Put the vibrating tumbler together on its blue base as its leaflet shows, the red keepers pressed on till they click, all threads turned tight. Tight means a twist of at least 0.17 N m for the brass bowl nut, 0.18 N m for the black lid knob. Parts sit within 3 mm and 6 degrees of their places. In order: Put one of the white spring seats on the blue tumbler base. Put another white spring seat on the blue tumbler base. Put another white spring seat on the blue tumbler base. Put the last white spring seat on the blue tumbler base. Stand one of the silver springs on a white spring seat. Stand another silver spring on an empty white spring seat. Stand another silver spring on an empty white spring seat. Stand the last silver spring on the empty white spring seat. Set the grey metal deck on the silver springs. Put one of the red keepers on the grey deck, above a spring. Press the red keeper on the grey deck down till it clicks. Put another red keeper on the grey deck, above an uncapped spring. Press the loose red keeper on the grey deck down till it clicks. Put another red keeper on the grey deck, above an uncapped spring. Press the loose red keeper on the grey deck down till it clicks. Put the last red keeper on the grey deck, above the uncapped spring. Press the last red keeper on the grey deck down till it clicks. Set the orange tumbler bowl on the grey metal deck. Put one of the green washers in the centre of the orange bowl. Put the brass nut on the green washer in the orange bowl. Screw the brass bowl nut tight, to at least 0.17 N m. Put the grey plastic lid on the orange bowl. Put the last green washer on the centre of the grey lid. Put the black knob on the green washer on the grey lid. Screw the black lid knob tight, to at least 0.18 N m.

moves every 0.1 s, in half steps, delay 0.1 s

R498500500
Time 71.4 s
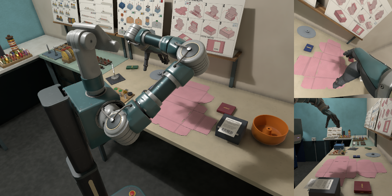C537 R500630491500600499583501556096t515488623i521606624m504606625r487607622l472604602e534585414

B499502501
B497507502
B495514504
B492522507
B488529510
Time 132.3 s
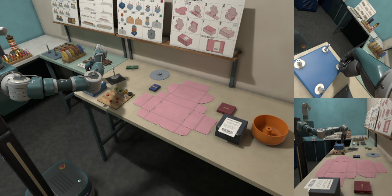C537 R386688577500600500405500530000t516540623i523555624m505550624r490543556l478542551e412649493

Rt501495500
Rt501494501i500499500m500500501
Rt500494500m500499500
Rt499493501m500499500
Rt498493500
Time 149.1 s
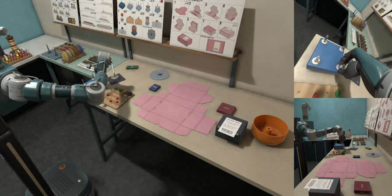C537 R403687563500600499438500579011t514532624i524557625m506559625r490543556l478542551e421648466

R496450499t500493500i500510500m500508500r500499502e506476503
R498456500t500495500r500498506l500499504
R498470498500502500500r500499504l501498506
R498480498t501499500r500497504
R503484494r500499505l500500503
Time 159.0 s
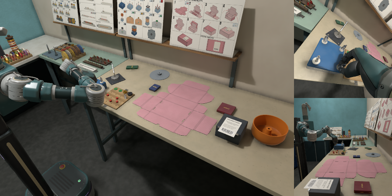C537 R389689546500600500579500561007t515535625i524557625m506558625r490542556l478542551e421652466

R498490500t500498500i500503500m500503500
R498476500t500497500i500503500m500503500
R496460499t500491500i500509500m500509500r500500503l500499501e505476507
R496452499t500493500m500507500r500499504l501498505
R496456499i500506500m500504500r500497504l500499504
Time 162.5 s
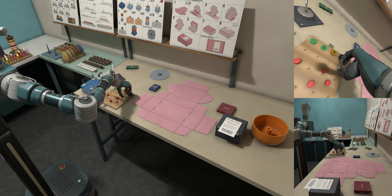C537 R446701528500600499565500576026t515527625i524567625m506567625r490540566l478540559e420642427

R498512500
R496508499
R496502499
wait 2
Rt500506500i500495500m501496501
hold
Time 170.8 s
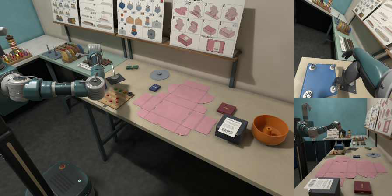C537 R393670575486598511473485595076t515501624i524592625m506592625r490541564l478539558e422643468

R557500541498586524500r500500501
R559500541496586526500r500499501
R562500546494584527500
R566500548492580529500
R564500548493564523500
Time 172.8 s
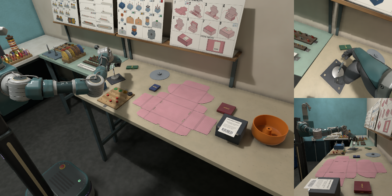C537 R421688595472593524566500575076t515501624i524592625m506592625r490540566l479539560e417649481

R498564500
R498556500e494520501
R498546500e494516501
R498534500e495510503
R498526500e495510503
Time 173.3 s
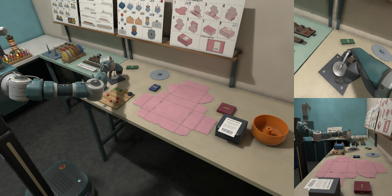C537 R421702595472593524566500575076t515501624i524592625m506592625r490540566l479539560e415655481

R498520500
R498518498
R498510500
R496504499
R496500499
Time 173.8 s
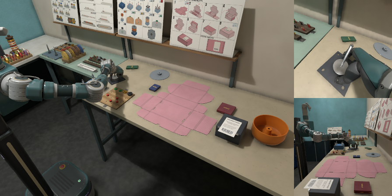C537 R421706595472593524566500575076t515501624i524592625m506592625r490540566l479539560e415656481

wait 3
Rt500505500i500493500m500495500
hold
Ri500494500m500495500
Rt500504500i500494500m500495500
Rt500504500i500494500m500495500
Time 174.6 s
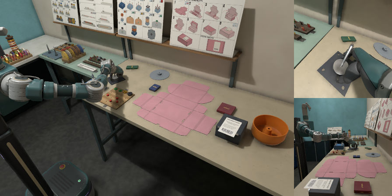C537 R421706595472593524566500575066t515506624i524585625m506588625r490540566l479539560e415656481

Rt500504500i500494500m500495500
Rt500504500i500495500m500495500
Rt500504500i499500500m500495500
Rt500499500m500495500
Rt500499500m500495500
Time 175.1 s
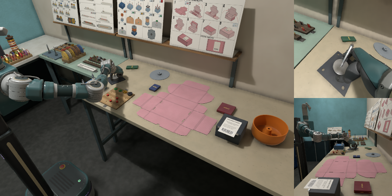C537 R421706595472593524566500575056t515510624i524581625m507581625r490540566l479539560e415656481

Rt500508500i500495500m500497499r500500499l500500499
Rt501518498i500491499m500492498r500500497l500500498
Rt502525496i499487498m499489497l501500497
Ri499488499r500500497
R496494499t502524496i499487498m499487497r500500497l501501497
R498484500
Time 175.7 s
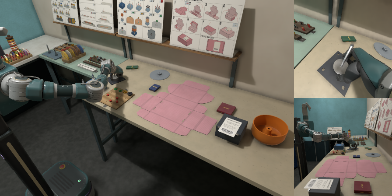C537 R421706595472593524566500575053t515512624i524580625m506580625r490540562l479539556e415656481

R498472500i499486498m500487497r500500497l500500498
R496460497r500501497l500500498
R493452493500498500500
R492444489500494500500r500501497l500501498
R488432486500490498500
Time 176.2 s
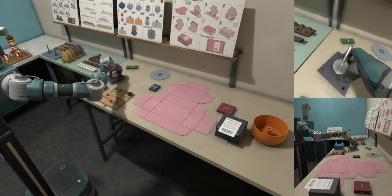C537 R421697594471593523565501576053t514512624i524579625m506579625r490541558l479540553e417653480

R485424482500484498500
R482416473500476500500r500501499l500501499
R477410464500470500500e518460476
R469420451500470500500
R459442437500472500500r499501499l500501499
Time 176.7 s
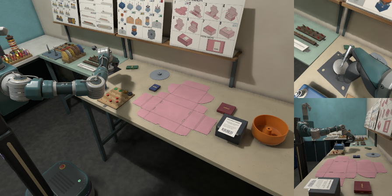C537 R416677586468593518548500588053t514512624i524579625m506579625r490542556l478541551e421645473

R457468433500476502500
R461486438500482502500
R467496449500490502500
R474498460
R482496473
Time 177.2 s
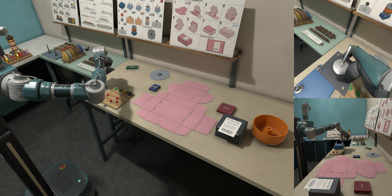C537 R407673571465593513536500593053t514512624i524579625m506579625r490542556l478542551e423644460

hold
R494496497
R498496500
hold
R489496494
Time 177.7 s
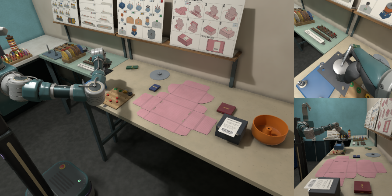C537 R406674570465593513535500593053t514512624i524579625m506579625r490542556l478542551e423645459

R473496488
R456498481498498500500
R447500476e502496486
R443500475e502496484
R447498476e500502488
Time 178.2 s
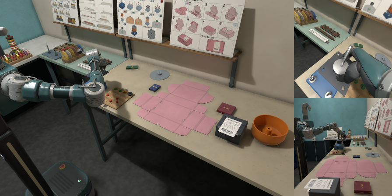C537 R396674565465593512535501594053t514512624i524579625m506579625r490542556l478542551e424644456

R454500481e499504492
R464502485e499504494
R475506490t504524496i498487498r500501500e499504496
R487510494e499506496
R494512497e498506498
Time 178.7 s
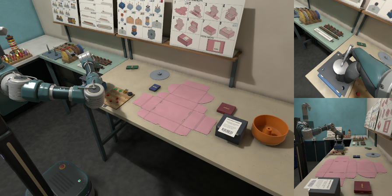C537 R388676562465593512535501594053t516511624i523579625m506579625r490543556l478542551e423646455

R496510499e501502494
R498508500
R498506500
R498504500t501525496m500489498
hold
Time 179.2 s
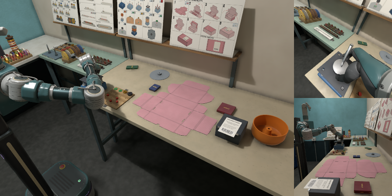C537 R388679561465593512535501594053t516511624i523579625m506579625r490543556l478542551e423646454

hold
hold
R496496499500498500500
hold
R498498500500498500500
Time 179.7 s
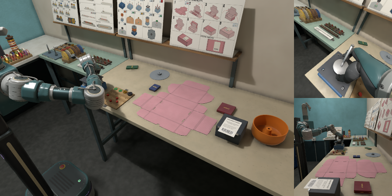C537 R388680562465593512534501594053t515511624i523579625m506579626r490543556l478542551e423647454

R498500500
R498502500
R498504500
R498504498
R498502498
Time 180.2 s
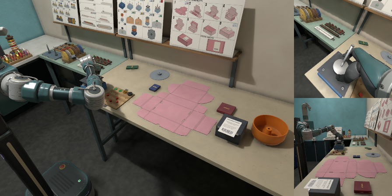C537 R388681562464593512533501594053t515511624i523579625m506579625r490543556l478542551e423647454

hold
R498500500
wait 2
R496502499t501518498i500490499m500491498
Rt500506500i500497500m500497500
Rt500499500i500501500m500501500
R496500499t500499500i499501500m500502500
R496490499t500499500i499502500m500502500
R496476499t500498500i500502500m500503500
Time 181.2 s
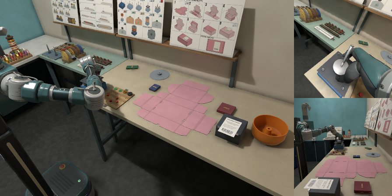C537 R388681561465593512534501594057t514509625i523581625m506581625r490543556l478542551e423647454

R496454499t500495500i500506500m500506500r500499501l500499501
R496438499t500492500i501510500m500510500r500499502l501497503
R496428499t500494500r500498506l501497504
R496424499r500499504l501499505
R496420499t501500500r500497504l500500504
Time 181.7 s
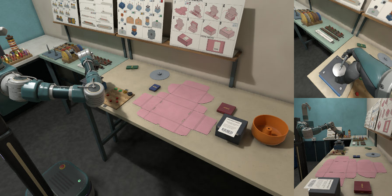C537 R388668562465593512534501594074t514502625i523591625m506591625r490541560l478539554e424642457

R496420499r500498504
R496426499l500500502e504464513
R498436500
R498460500r500501501l501500502
Rr500501501
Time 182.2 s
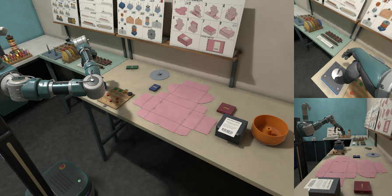C537 R388649562465593512534501594074t515502625i523591625m506591625r490539564l478539558e425634460

Rr500501501
hold
R498498498t500502500i500497500m500497500r500500501
R512498488t500507500i500491500m500492500
R528498474t500511500i500487500m500488500
R545500458500500498500t500511500i500488500m500488500
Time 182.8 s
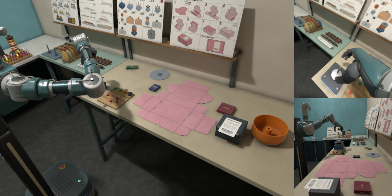C537 R390648560465593512533501594065t515506625i523586625m506586625r490540566l479539559e425634457

R556502450499500494500t500510500i500488500m500488500
R563516443496500489500t500510500i500489500m500488500
R563536445494500483500t499509500i500495500m500495500
R547568456493500479500t500508500i500496500m500495500
R530590472491500476500t500504499i500497500m500496499r500500499
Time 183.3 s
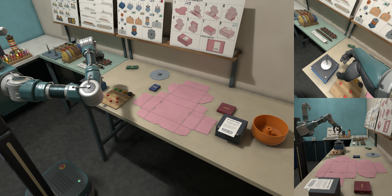C537 R406654547473596509534500594034t515521625i523570625m506570626r490540566l479539559e424635441

R517602482490500474500t500501500i500498500m500498500r500501500
R512604486492500475500t500503499m500498499e494514483
R512604488491500476500t501511498i500496499m500496499r500501498l500500498
R512600488493500479500t500502500i500499500m500499500r500499500l500499500
R510590489496500485500t500498501i500501501m500502501r500500501
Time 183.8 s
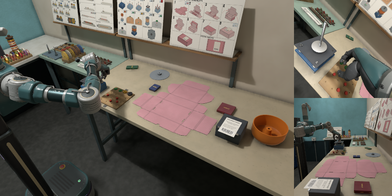C537 R412681542494600501533501594021t516530623i523566625m506565624r490541565l479539559e423640437

R508578489497500490500t499495501i500502501m500503501l500500501
R507560491i500501500
R505542495
R503522496
hold
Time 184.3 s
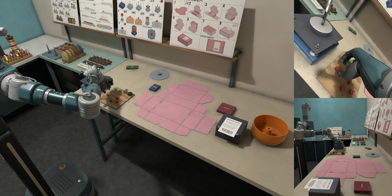C537 R415698540500600500533500594027t515526624i523568625m506568625r490541567l478539559e422645435

hold
hold
R496510501
R498522502
R498524502
R498516502
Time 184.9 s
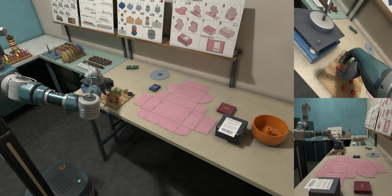C537 R415701540500600500533500594027t515526624i523568625m506568625r490541567l478539559e421646435

R496510499
R496508499
R498508500
R498510500
R498508500
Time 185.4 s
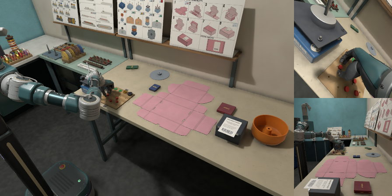C537 R415704540500600500533500594027t515526624i523568625m506568625r490541567l478539559e421647435

hold
hold
hold
Rt500505500i500495500m500495500
hold
Rt500505500i500495500m500495500
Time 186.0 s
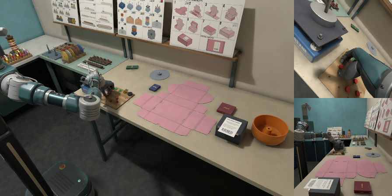C537 R415705540500600500533500594020t515529624i524564625m506564625r490541567l478539559e421647435

Rt500504500i500495500m500495500
Rt500504500i500495500m500495500
Rt500504500i500495500m500495500
Rt500504500i500494500m500494500
Rt500501500i500499500m500499500
